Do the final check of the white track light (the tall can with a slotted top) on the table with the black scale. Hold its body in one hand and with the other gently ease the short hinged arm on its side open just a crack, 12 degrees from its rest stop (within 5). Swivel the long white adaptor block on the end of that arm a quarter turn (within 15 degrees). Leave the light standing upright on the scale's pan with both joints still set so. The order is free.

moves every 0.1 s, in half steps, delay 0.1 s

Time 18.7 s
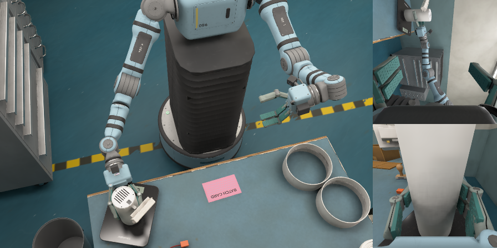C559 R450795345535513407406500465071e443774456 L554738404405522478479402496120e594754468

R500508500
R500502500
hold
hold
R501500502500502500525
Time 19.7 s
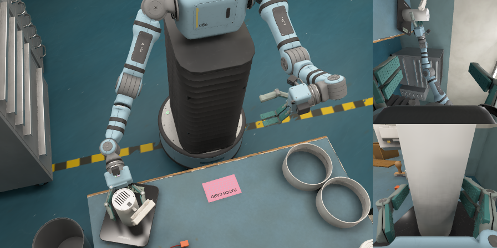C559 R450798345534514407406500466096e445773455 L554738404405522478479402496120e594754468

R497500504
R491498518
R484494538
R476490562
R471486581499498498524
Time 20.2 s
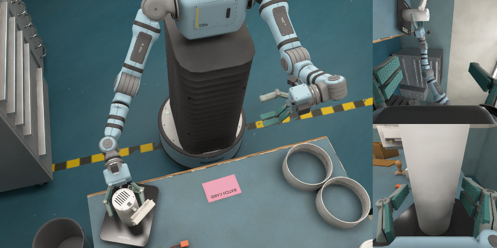C559 R448798349534514407406500466096e441777460 L555738404405521478479402496120e594754468

R471486590497498499500
R473486587
R479488572
R487488552
R494492528
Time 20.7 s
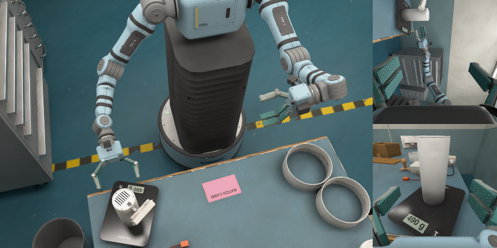C559 R440795370533514407406500466120e422781483 L554738404405521478479402496120e594754468

hold
hold
hold
hold
hold
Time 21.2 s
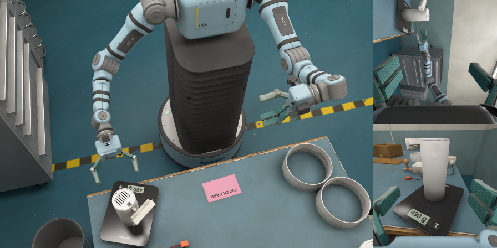C559 R439794373534513407406500466120e419779487 L554738404405522478479402496120e594754468

hold
R500500500
hold
hold
hold
hold
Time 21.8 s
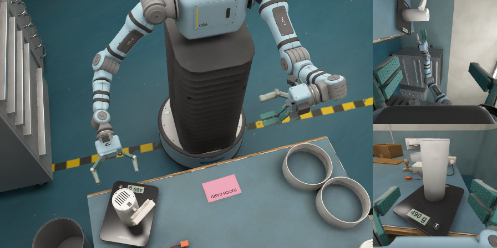C559 R439794373534513407406500466120e419779487 L554738404405522478479402496120e594754468

hold
hold
hold
hold
hold
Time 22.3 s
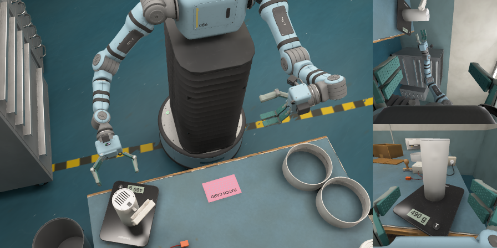C559 R439794373534513407406500466120e419779487 L554738404405522478479402496120e594754468

done
